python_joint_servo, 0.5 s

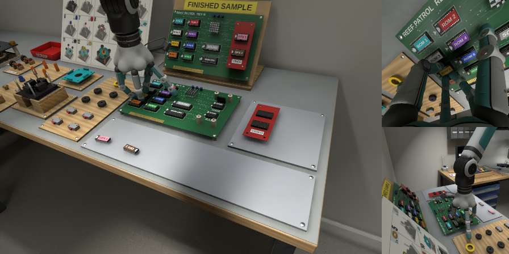R joints -33 57 86 0 37 -168, 560 321 27, 0 0 -100, -93 -36 0, 17, tips 0 -17 146, 96 -31 143, 10 13 146, -9 13 145, -100 -33 140. Torso joints 807. Camera 269 -257 406, 48 60 -64, 74 -67 -7
arm.servo_j([-0.570, 0.992, 1.499, -0.001, 0.652, -2.940])
arm.gripper.move(0.017)
arm.move_thumb(0.000, -0.017, 0.146)
arm.move_index(0.096, -0.031, 0.143)
arm.move_middle(0.010, 0.013, 0.146)
arm.move_ring(-0.009, 0.013, 0.145)
arm.move_little(-0.100, -0.033, 0.140)
torso.move(0.807)

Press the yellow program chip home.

arm.servo_j([-0.570, 0.975, 1.509, -0.002, 0.658, -2.939])
arm.gripper.move(0.021)
arm.move_thumb(0.000, -0.018, 0.146)
arm.move_index(0.107, -0.035, 0.134)
arm.move_middle(0.011, 0.015, 0.146)
arm.move_ring(-0.011, 0.015, 0.146)
arm.move_little(-0.105, -0.034, 0.136)
